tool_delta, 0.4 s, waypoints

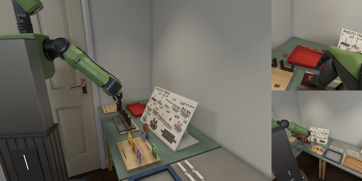R -161 395 1130, -1 95 31, 98 -6 20, 13, tips 15 27 124, 15 67 126, 7 44 74, -10 40 66. Base. Camera 558, -1 28 96, 100 3 0

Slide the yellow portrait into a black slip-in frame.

R521504424486508498500t500500500i500500500m499500500r500500500
